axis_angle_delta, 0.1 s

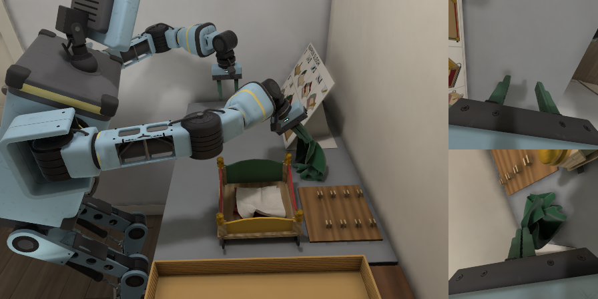R 757 -101 894, 60 -23 -76, -71 27 -64, 2. L 570 240 921, -1 0 -100, -98 22 0, 51. Base. Camera 351 -964 1527, 12 81 -58, 98 -20 -7

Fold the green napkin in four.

right position: -0.6 0.7 1.5; rotation: 0.31 0.91 0.30 1.8; gripper: 0.4
left position: 0.0 0.0 0.0
